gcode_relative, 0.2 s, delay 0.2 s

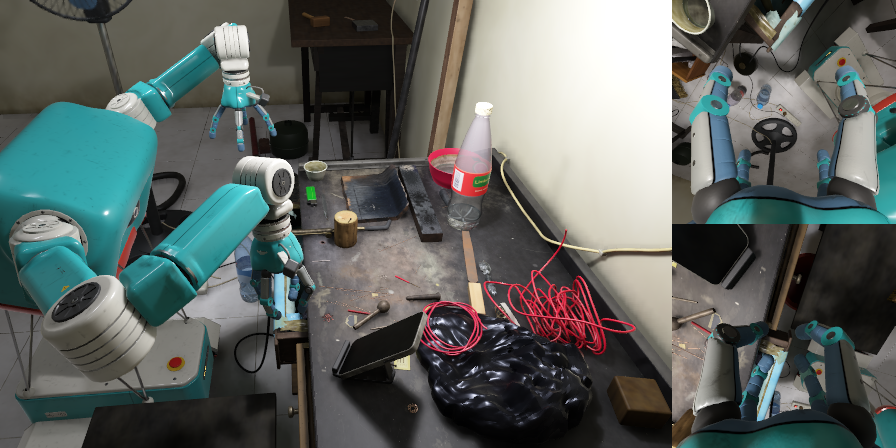R 498 -353 77, 8 -22 -97, -88 44 -17, 44, tips 0 -31 123, 26 0 124, 0 26 124, -26 0 124. L 406 167 140, 0 0 -100, 0 -100 0, 126, tips 0 73 123, 73 0 123, 0 -73 123, -73 0 123. Camera 528 -922 647, 8 81 -59, 100 -10 0

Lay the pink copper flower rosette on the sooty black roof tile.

T1 G91 G1 X10.5 Y5.2 Z-4.6 A-2.2 B-1.2 C10.5 S26.4
T1 M100 (thumb) 0.0 3.2 0.4
T1 M100 (index) 3.0 0.0 0.8
T1 M100 (middle) 0.0 3.0 0.8
T1 M100 (ring) -3.0 0.0 0.8
T2 G91 G1 X-1.8 Y28.4 Z0.1
